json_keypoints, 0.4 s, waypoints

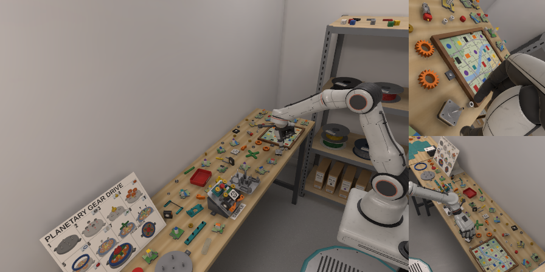R 593 -271 82, -17 -5 -98, 31 -95 0, 31, tips 21 30 176, 21 103 178, 9 62 106, -14 57 94, -30 55 84. Base. Camera 195 1027 1004, 51 -67 -54, -82 -56 -8
{"arm": {"points": [613.6, -264.1, 200.1, 585.0, -246.4, 82.1, 600.6, -294.9, 82.1], "thumb": [21.5, 30.2, 176.2], "index": [21.4, 103.1, 177.8], "middle": [8.8, 61.8, 105.6], "ring": [-14.0, 57.2, 94.0], "little": [-30.0, 55.2, 84.4]}, "base": [0.0, 0.0, 0.000]}

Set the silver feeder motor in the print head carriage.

{"arm": {"points": [616.4, -266.6, 144.1, 588.3, -248.4, 26.0, 604.2, -296.9, 25.8], "thumb": [20.7, 29.9, 176.2], "index": [21.0, 102.7, 177.6], "middle": [8.7, 62.5, 105.3], "ring": [-14.0, 57.3, 94.2], "little": [-29.6, 55.2, 84.4]}}
